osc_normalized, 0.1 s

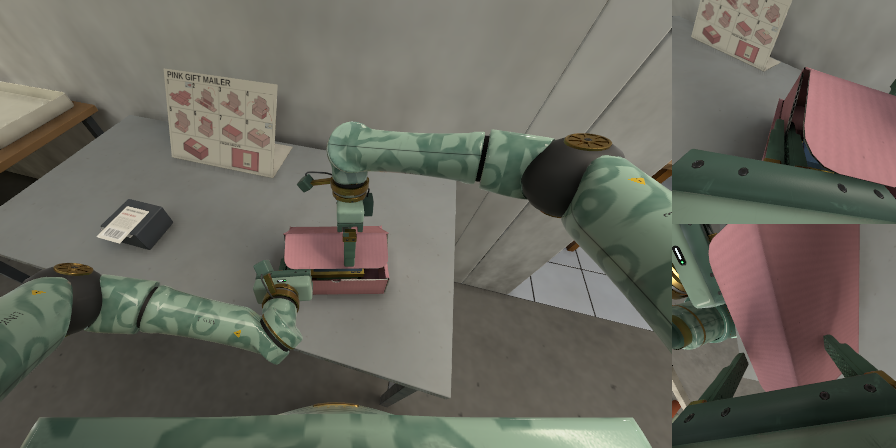R 446 -26 966, -21 -1 -98, 98 0 -21, 106. L 447 109 898, 94 3 -35, 5 -100 5, 2. Base. Head 0 52. Camera 117 0 1446, 62 0 -79, 0 -100 0

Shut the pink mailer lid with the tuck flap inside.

[0.001, 0.000, -0.015, 0.004, -0.033, 0.006, -0.79, 0.000, 0.000, 0.000, -0.003, -0.001, -0.002, 1.00, 0.000, 0.000, 0.000, 0.000, 0.000]
